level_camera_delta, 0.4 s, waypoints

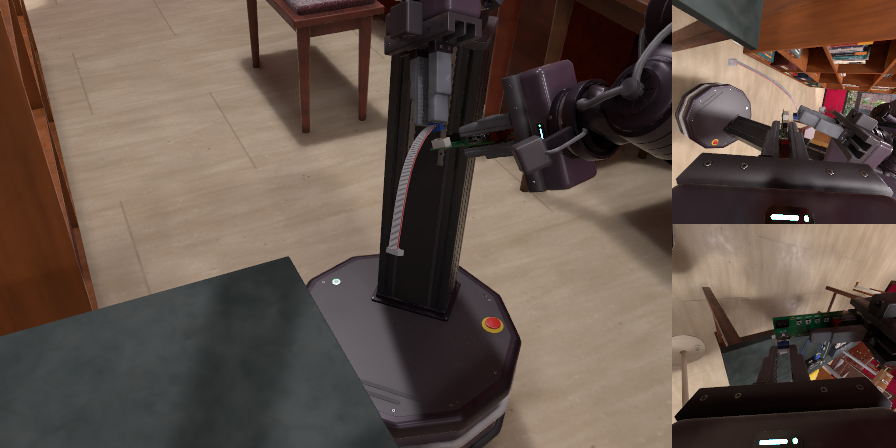R 105 382 667, -1 76 -65, 53 -55 -65, 16. L 149 386 620, -53 54 65, -28 -84 47, 11. Camera 584, 0 63 78, 100 -1 0

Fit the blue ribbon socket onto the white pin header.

R501501499500499500484 L500500500500500500489
